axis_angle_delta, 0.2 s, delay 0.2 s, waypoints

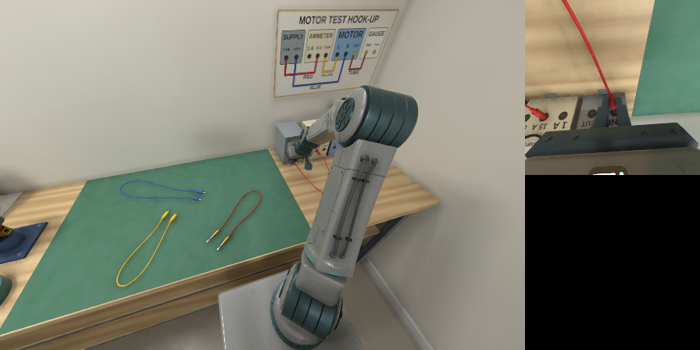R 599 -210 65, 50 -1 -87, 1 100 -1, 12. Base. Camera 2 127 610, 69 -21 -69, -29 -96 0

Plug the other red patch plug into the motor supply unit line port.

position: 0.9 0.1 0.0; rotation: 0.23 0.74 -0.64 0.9; gripper: 0.0
base: 0.0 0.0 0.0
